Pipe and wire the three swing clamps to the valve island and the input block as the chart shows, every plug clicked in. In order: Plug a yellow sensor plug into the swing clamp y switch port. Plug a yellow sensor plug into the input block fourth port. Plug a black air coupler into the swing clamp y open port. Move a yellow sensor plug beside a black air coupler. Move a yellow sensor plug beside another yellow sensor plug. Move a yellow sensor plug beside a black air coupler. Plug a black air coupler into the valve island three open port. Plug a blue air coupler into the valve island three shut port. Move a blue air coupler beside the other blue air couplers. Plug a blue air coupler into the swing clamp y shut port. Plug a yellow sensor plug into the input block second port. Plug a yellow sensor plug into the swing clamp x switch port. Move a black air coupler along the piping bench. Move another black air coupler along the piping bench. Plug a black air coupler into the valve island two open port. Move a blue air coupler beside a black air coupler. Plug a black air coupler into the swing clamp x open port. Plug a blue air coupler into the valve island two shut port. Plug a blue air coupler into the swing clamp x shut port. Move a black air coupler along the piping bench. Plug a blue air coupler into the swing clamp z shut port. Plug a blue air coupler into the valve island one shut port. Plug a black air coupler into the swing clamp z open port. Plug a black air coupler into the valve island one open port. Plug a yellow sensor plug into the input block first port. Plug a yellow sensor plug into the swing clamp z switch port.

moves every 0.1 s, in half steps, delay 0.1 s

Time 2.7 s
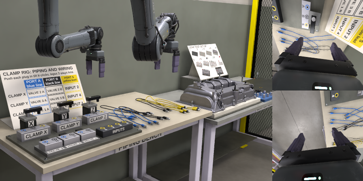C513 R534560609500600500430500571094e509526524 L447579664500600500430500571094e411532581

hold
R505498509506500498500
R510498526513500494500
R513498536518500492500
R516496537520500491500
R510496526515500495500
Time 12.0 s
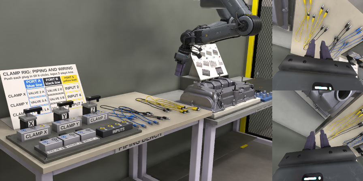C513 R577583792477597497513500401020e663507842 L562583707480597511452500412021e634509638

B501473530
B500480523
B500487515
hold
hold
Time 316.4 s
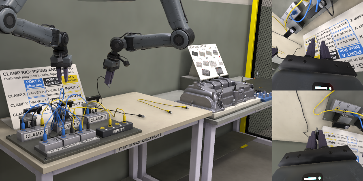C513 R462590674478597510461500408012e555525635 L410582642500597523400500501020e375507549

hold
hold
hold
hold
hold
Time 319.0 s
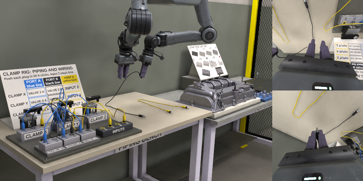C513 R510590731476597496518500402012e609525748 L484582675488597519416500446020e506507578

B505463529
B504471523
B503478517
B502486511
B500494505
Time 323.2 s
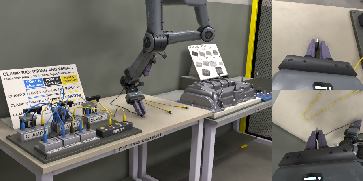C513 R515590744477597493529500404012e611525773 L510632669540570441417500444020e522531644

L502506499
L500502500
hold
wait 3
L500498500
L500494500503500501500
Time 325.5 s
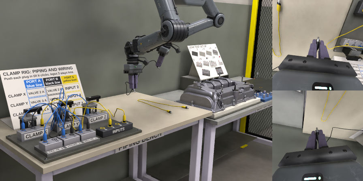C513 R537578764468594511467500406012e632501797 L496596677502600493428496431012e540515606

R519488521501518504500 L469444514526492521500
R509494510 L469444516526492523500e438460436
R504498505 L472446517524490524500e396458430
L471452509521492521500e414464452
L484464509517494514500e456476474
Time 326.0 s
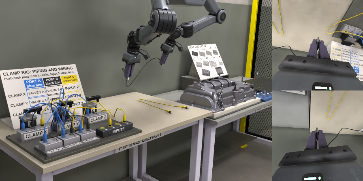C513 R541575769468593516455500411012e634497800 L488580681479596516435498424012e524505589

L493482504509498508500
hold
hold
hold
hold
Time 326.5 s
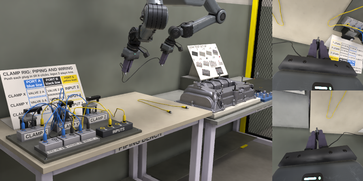C513 R542575769468593516455500411012e634497800 L485575682472593523437500422012e519501585

hold
R497500499
hold
L498500501
R500500500
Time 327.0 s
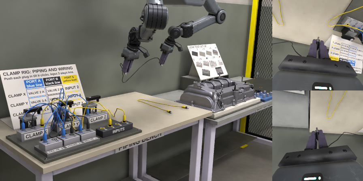C513 R541575769468593516455500411012e634497800 L485575682472593523437500422012e519501586

hold
hold
hold
B500501500
B499504499
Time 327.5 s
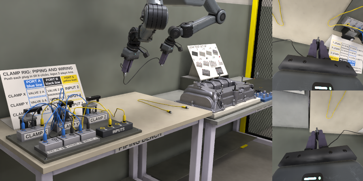C513 R541575769468593516455500411012e634497800 L485575682472593523437500423012e519502586

B497509498
B496515497
B494521496
B492527494
B490533493
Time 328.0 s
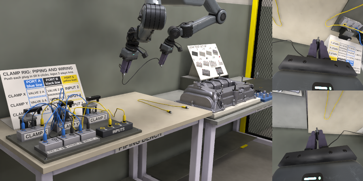C513 R540575763468593517454500411012e633497793 L483575677472593523436500423012e516502580

B489538492
B487543492
B486548491
B485552489
B484555488
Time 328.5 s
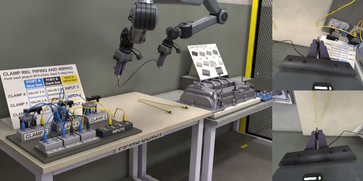C513 R535575741469593517451500413012e629497768 L476575657473593524434500425012e505502559

B483559488
B482562488
B481564487
B481566486
B481567486
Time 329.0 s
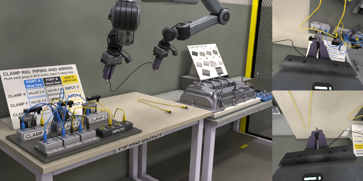C513 R527575709470593519447500415012e622497731 L463575628474593525430500428012e488502528

B481568486
B480568486
B480568486
B481566487
B482565487
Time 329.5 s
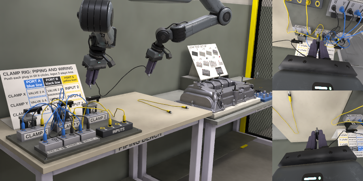C513 R516575672471593521442500418012e611497690 L448575595476593526426500432012e467502494

B482563487
B483560488
B484557488
B484553489
B485549490
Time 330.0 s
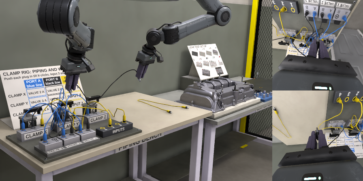C513 R503575640472593522439500421012e600497653 L432575566477593527423500436012e446502465

B487544491
B489539492
B490534493
B491529494
B493523495
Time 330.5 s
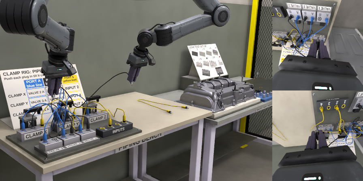C513 R494575618473593523436500423012e591497628 L420575547478593528421500439012e431502445

B495517496
B497511498
hold
hold
hold
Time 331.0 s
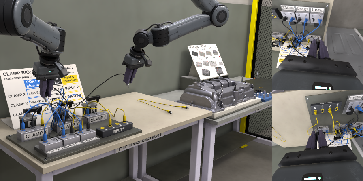C513 R490575610473593523435500424012e588497619 L416575540478593528420500440012e425501438

hold
hold
hold
hold
hold
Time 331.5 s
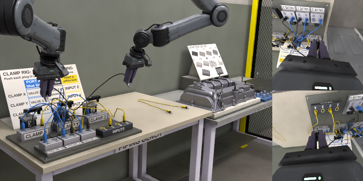C513 R491575611473593523435500424012e588497619 L416575540478593529420500440012e426502438

hold
hold
R487506511501496504500 L501506504505502503500
R471512522504490507500 L504514507510506505500
R454518533506484513500 L507524510515510508500
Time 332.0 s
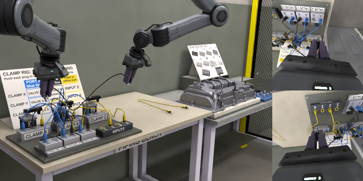C513 R489576612471593523436500423012e588497619 L416576541478593530420500440012e426501438

R440522542507478517500 L509530514519512513500
R432528549508474518500 L509536516523514514500
R426530553507472521500 L512538517526516515500
R422530552507472521500 L513540515526514515500
R426528553509472520500 L514540517523514512500
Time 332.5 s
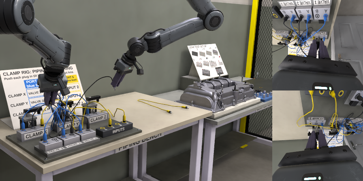C513 R472583624453585522454497411012e582501623 L418584545472582550413501450012e427501438

R426528553509474522500 L510542512518512509500
R428530550509474520500 L504544507513508507500
R443536539507478517500 L504548505508504504500
R460540527506484511500 L503552503
R478546515504490507500 L502554499
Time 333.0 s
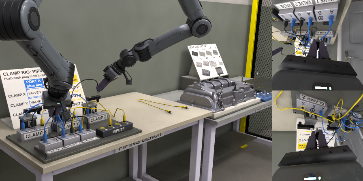C513 R453591637434573514477498403012e570509626 L420597548471571564409500458012e429505441

R487552511 L499554498
R493558504501498502500e470520493 L500548500
R499558503 L500536500500500500500
R501550502 L500518500
R501538497
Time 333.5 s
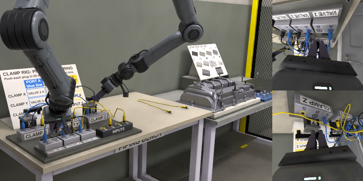C513 R449606640430571512482499402012e561515624 L421610548471571564409500458012e432511447

R499520498
hold
L500500500
hold
hold
hold
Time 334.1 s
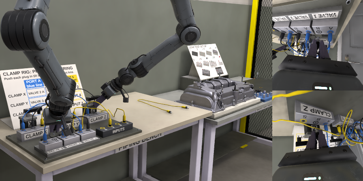C513 R449611640430571512482499402012e559517622 L421611548471571564409500458012e432511447

hold
hold
hold
R503500501
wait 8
R499500503503500503500 L500510500
R497502503506500505500 L500520500
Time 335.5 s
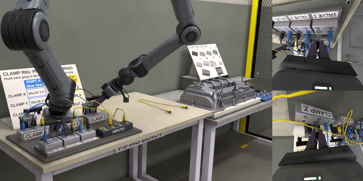C513 R450611640430570512482499402012e559517622 L421611548471571564409500458012e432511447

R497506503506500505500 L502522499
R497508503506502505500 L500518500
R498510501
R501512497497500499500 L500502500
R501510497494500495500
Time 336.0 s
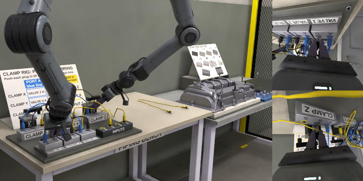C513 R449614640428568515482503402012e558519620 L421615548471571564409500458012e433513449

R502506499496500495500
R501508497496500495500
R503512497
R503512497497500497500
hold
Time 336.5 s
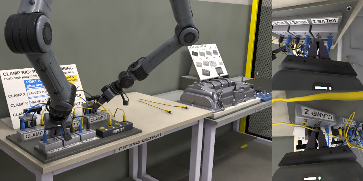C513 R449614640429569514482501402012e557519621 L421616548471571564409500458012e433513449

hold
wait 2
R503510497497502497500
R503506497497506497500
R498500501499508498500
R499492503500508500500
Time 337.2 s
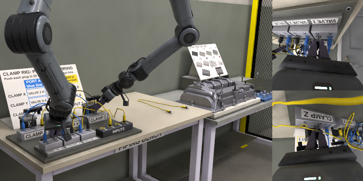C513 R450615640431571515479499402012e557519620 L421616548471571564409500458012e433513449

R500492500500508500500
R501496497500506500500
R499506498500504500500
R500512500
R500510500
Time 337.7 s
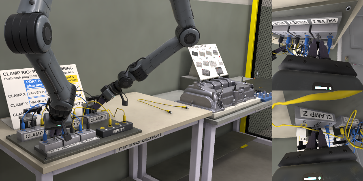C513 R450615640432571518473499404012e557520618 L421615548471571564409500458012e433513449

hold
hold
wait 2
R500506500 L500506500
R500510500 L500510500
R500508500 L500508500
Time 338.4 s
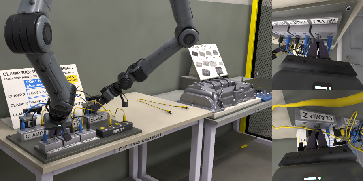C513 R450616640432571518473499404012e556520618 L421616548471571564409500458012e434513450

hold
hold
R500508500 L500508500
R500514500 L500514500
R500516500 L500516500
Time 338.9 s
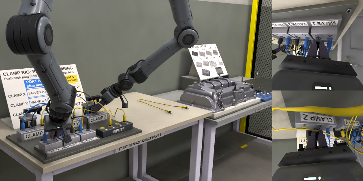C513 R450618640432571518473499404012e556521617 L421617548471570565409500458012e434514450

R500518500 L500518500
R500516500 L500514500
hold
hold
R500506500499500498514 L500506500498500501515
R500500500500500500508 L500502500500500500508
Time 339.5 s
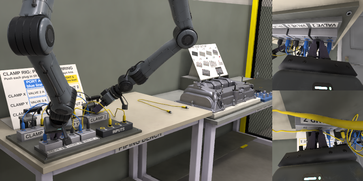C513 R450619640431570519473499404012e555521617 L421619548470570565409500458012e434515451

L500500500
hold
hold
hold
R503500501
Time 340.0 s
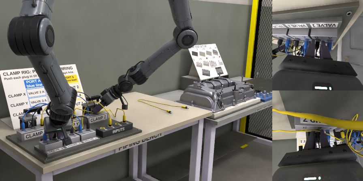C513 R449619640431570518473499404020e555521617 L421619548470570565409500458020e435515451

R504496501 L501496497
R512482498 L505482488e491488484
R521468493 L510468478
R529460491500502500500 L512458473
R527456493500506500500 L511448476500498500500
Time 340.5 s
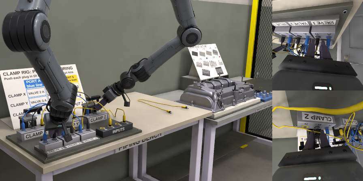C513 R453614639431570519473499404020e559519618 L422614544470570565409500458020e433512448

R518456498500514500500 L507436481500492500500
R511458501500522500500e526490490 L503424489500486500500
R507462502500528500500e517498482 L500418494498484501500
R504462505501532502500e510506472 L497420499496484499500
R502460506501536502500 L498436501490488495500
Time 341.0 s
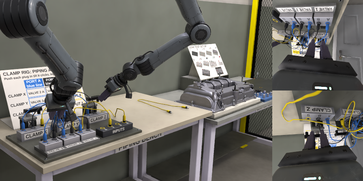C513 R457602639436570531455499411020e568515615 L424593540464571561414500449020e434502438

R502462506500536500500 L501458502482494491500
R502462506502536499500 L503476503477502488500
R504462507502536499500 L506488505474508485500
R506464500499532498500 L505492503472510484500
R511466494499526496500 L505494503472510484500
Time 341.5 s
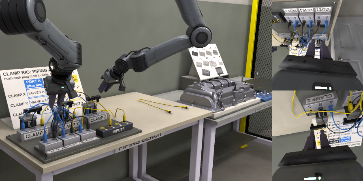C513 R458591640450570551428499431020e568519605 L424584541473585545414499449020e434501436

R521474479494516494500 L508494504472508484500
R530480463490504488500 L507492502472508484500
R539486450488490483500 L507492502475508487500
R543494438485482480500e540474513 L504494501480506490500
R551496436483480478500 L504498499e530510507
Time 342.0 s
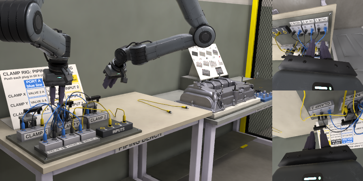C513 R466585630461579547425502434020e570519600 L426582541488597523410499457020e430506441

R550494434481478481500 Le511502501
R547494431481478481500 Le502500499
R550494434483478478500
R550494434481478479500
R549494434481478481500
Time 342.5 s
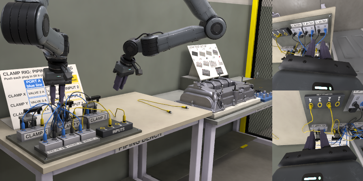C513 R480583612471593524441503419020e581511603 L426582541490597521410500457020e434507442

R541494445484482484500
R531494459488486487500
R517498476493492492500
R506500492
hold
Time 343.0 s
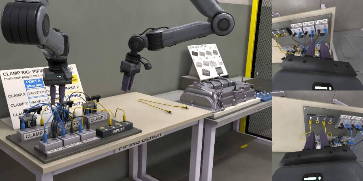C513 R489582600480597511452500412020e588506595 L426582541490597521410500457020e434507442

hold
hold
B501497500
B502492500
B503486500
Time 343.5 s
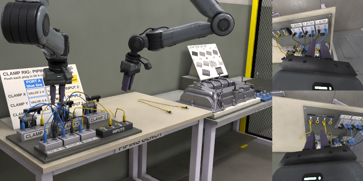C513 R489582601480597511452500412020e588506595 L426582542490597521410500457020e434507443

B504481501
B505476501
B506471501
B507467501
B509462501
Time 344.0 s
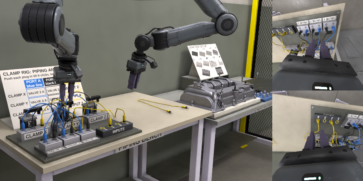C513 R497582612480597511452500412020e595506605 L434582553490597521410500457020e442507452

B510457501
B510453501
B511449502
B512446502
B513442501
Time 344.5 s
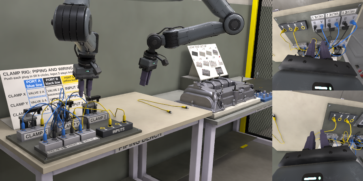C513 R511582634480597511453500412020e608506627 L449582574490597521410500456020e456507473

B513439501
B514437502
B515435502
B515433502
B515431502
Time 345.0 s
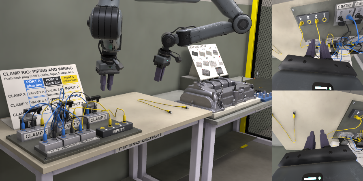C513 R531582664480597511453500412020e627506657 L469582604490597521410500456020e476507502

B515430502
B515430502
B516430502
B516430502
B515431502
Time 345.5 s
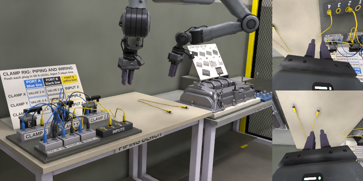C513 R552582698480597510454500411020e649506691 L491582637489597520411500455020e499507535

B515432502
B515433502
B514435502
B514438502
B513441502
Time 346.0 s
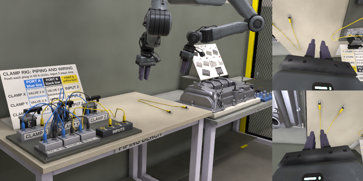C513 R573582730480597510455500411020e670506725 L512582669489597520411500454020e521507567

B512443501
B512446501
B511450502
B510455502
B509459501
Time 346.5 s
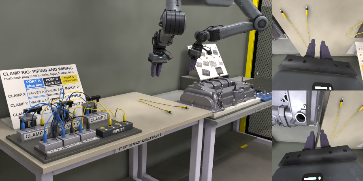C513 R589582757480597510455500410020e686506752 L528582695489597520411500454020e539507594

B508463501
L500500500 B507467501
B506473501
B505478500
B504483500
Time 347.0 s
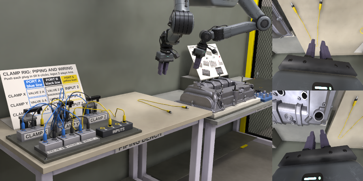C513 R599582773480597510456500410020e697506769 L538582711489597520411500453020e550507611

B503488500
B501494500
hold
hold
hold
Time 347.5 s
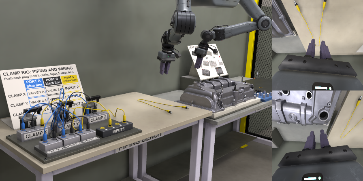C513 R601582776480597510456500410020e700506774 L541582714489597520411500454020e553507616

hold
hold
L499510498495500497500
L501524496487500493500
L502538493480498490500
L501548489475498487500
